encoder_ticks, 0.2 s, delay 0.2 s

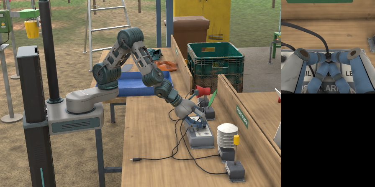R joints -20 77 35 116 -29 -5 98, 609 -249 75, 67 -15 -72, -66 -56 -50, 11, tips 0 -19 156, 21 0 156, 0 11 153, -8 0 152. Torso joints 586. Base. Camera -72 -1852 847, 22 92 -33, 97 -25 -4
1818,2926,2448,3372,1717,1992,3163,11,0,-19,156,21,0,156,0,11,153,-8,0,152,586,0,0,2048

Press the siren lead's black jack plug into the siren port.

1796,2949,2471,3351,1718,1993,3162,0,0,3,144,-12,0,135,0,-12,137,13,0,137,585,0,0,2048
